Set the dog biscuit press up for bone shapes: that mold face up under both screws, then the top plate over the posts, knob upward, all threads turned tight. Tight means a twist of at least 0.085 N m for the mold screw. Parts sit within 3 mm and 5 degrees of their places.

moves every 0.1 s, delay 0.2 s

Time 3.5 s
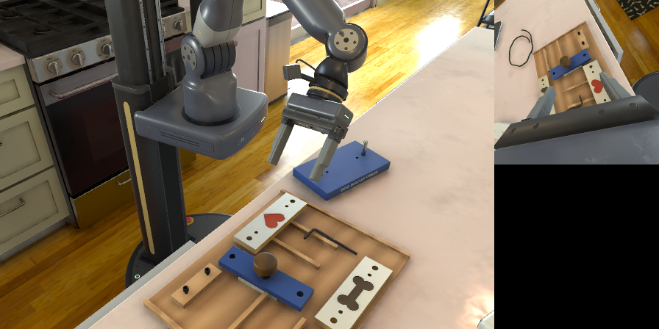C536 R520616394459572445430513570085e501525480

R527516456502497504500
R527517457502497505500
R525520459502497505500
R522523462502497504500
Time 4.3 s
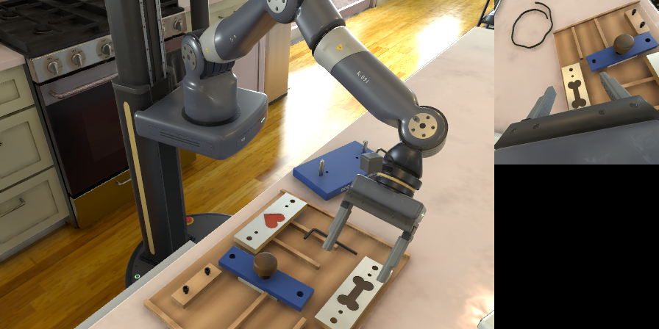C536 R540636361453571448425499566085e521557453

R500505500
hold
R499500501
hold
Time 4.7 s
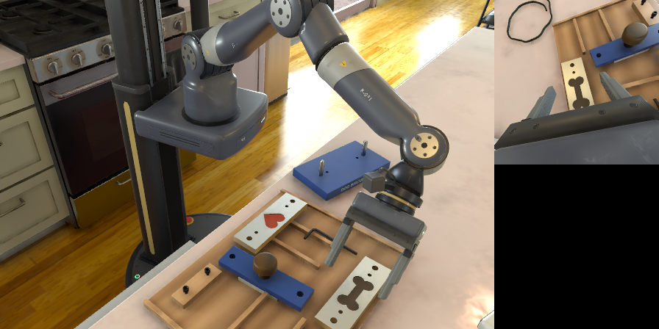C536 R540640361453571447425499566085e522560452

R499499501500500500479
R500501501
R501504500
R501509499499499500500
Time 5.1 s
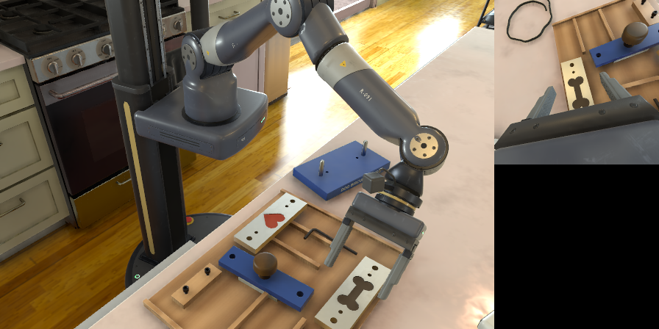C536 R540640361453571447425499566076e522560451

R501513499
R501514500
R501513500
R500509500
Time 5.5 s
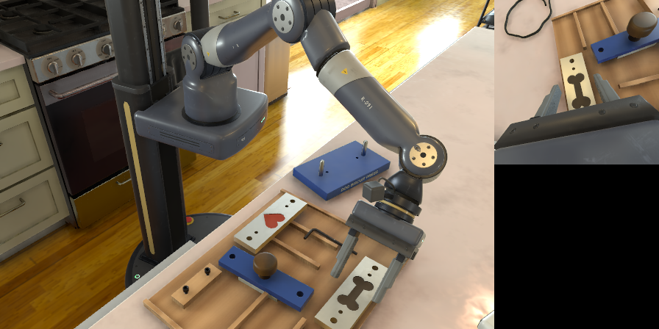C536 R541646360453570446424499565064e523563450

R499506501
hold
R499500501
R499499500500500499460
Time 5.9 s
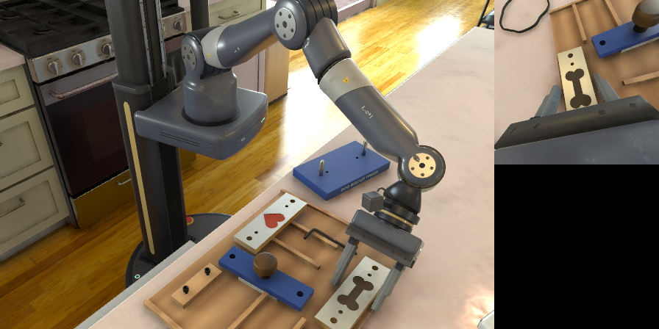C536 R541649360453570446424499565064e524565450

R499500501500500499460
R499499501500500500460
R499499501500500500460
R499499501499500500490
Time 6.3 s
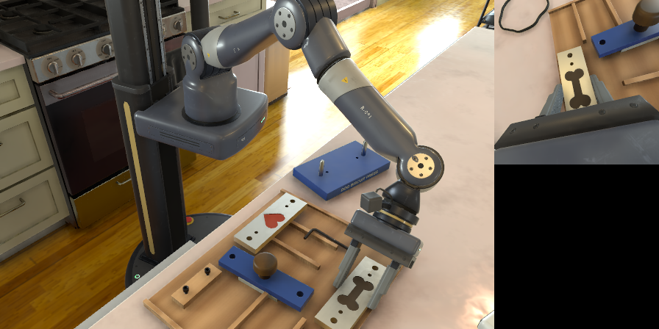C536 R541649360454570446424499565052e524564449

R499499501500500500490
R499499501500500500490
hold
hold
hold
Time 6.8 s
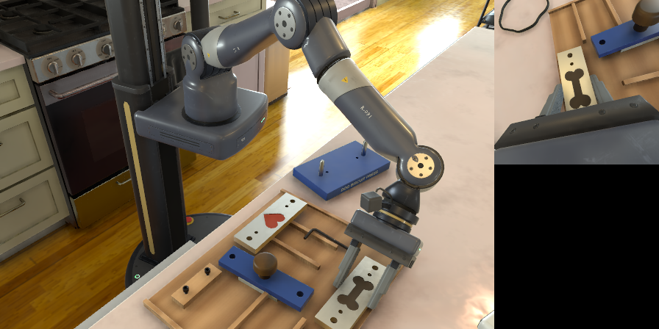C536 R541649360454570446424500565052e524564450

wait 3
R499498501
hold
hold
R499493501
R499487501
R499478501
R500469501
R501459506500501500500
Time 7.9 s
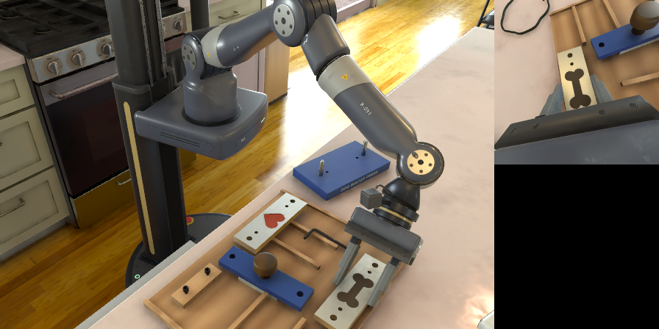C536 R541646360454570446424500565052e522561451

R502456513500502500500
R505467528499502500500
R508482543499503501500
R510492550500504501500
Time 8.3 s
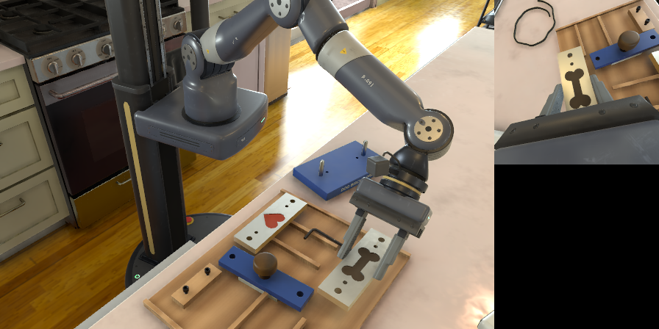C536 R542629364453571447425500566052e521551457

R510497552500504500500
R509499552500504500500
R509499551500504500500
R510499552500504500500
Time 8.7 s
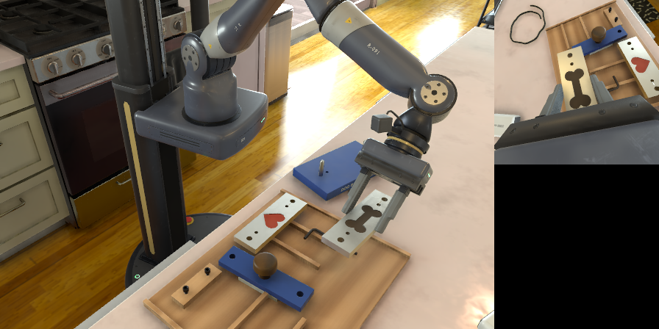C536 R546626386450570449429500570052e522543468

R510499552501504500500
R510500553501504500500
R509499551500504500500
R509499552500504500500
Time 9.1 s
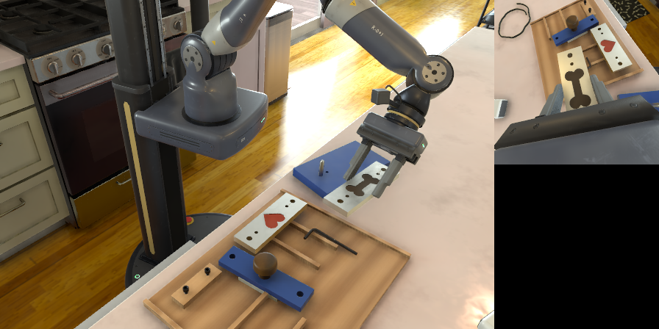C536 R551626408447570452433500574052e524538479

R510499551500503500500
R510500552500503500500
R509499551500504500500
R509499549500504500500
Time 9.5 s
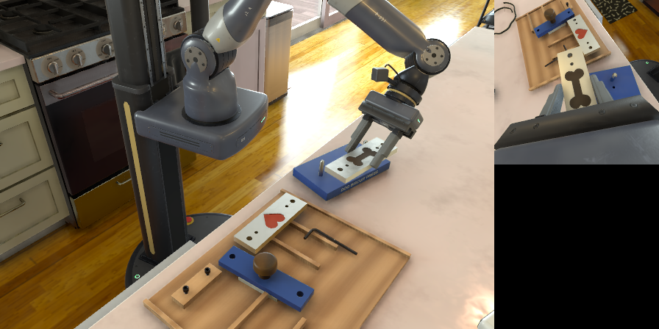C536 R556626431445570455436500577052e527535489

R509500548500504500500
R507502541500503500500
R506505532501503500500
R503507520
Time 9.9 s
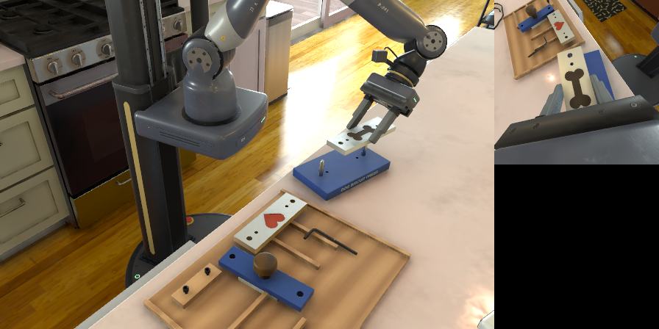C536 R560627452443570458441500581052e529535498

R501508509500501500500
hold
hold
hold
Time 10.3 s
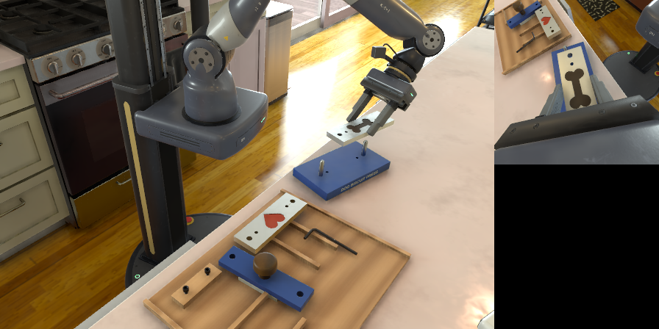C536 R562630460442570459443500582052e531536500

hold
hold
R499499499
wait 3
R497499498
R495500496
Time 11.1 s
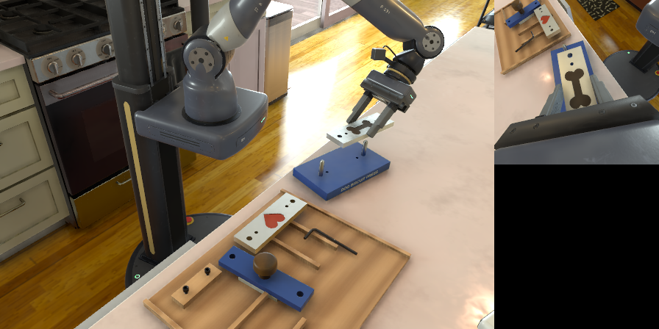C536 R562630460442571459443500582052e531536499

R492501492
R489501488
R485502485
R483503482
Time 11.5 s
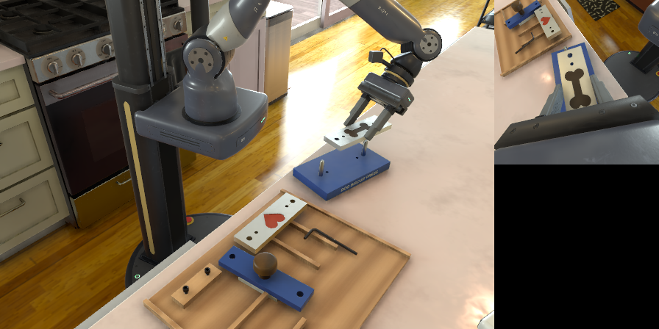C536 R559631456442571460443500582052e530536498

R485503483
R488502487
R491501491
R494499495
